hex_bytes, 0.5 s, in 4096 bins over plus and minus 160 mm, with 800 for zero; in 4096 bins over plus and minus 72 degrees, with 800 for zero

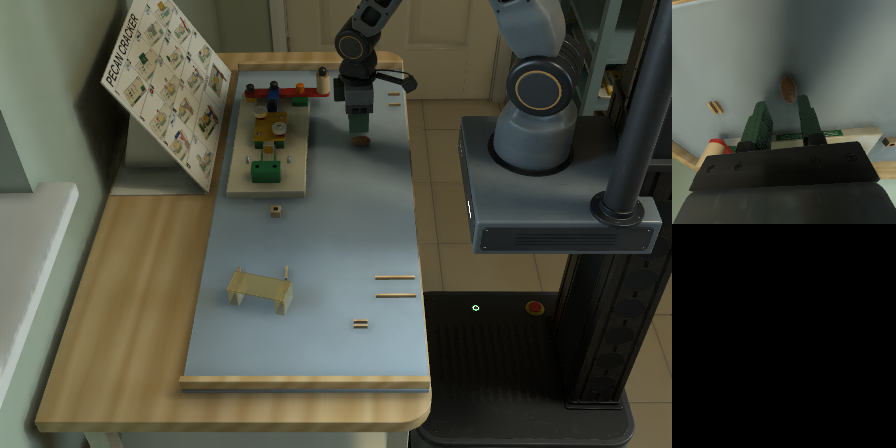R 24 955 1277, 0 100 0, 4 0 -100, 34. Base. Camera 1025, -2 70 72, 100 2 0

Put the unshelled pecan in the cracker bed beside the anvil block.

8268548758067FE82BA44800800800
